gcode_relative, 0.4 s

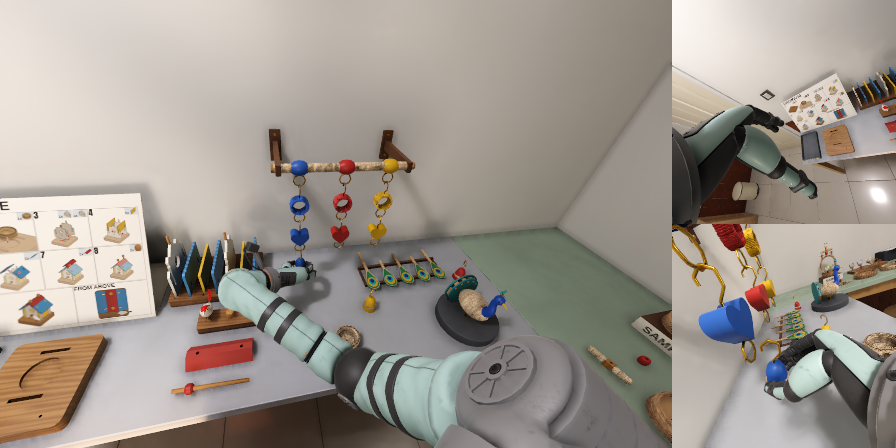R 543 -354 90, 62 -64 -46, -73 -68 -4, 24, tips 13 19 104, 18 54 105, 4 56 105. L 391 202 634, 0 0 -100, -100 0 0, 81, tips 13 10 103, 18 -89 104, 3 -89 105. Base. Head -41 31. Camera 119 -59 600, 58 -57 -58, -66 -75 7

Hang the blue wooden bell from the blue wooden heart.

T1 G91 G1 X16.0 Y-8.8 Z-7.9 A1.9 B4.0 C0.3 S8.9
T2 G91 G1 X0.1 Y-0.4 Z0.0
